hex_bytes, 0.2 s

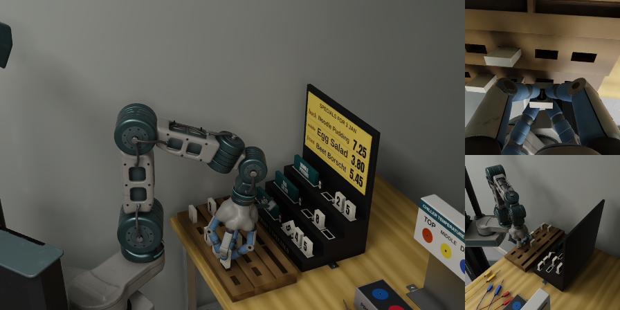R -13 1026 1315, -24 97 -3, -28 -9 -96, 19, tips 0 -19 156, 19 0 157, 0 19 156, -19 0 156. Base. Camera 1101, 0 49 87, 100 0 0

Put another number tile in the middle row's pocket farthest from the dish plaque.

81C7EF69981985D579F90800800800800800800800800800800800800800800800
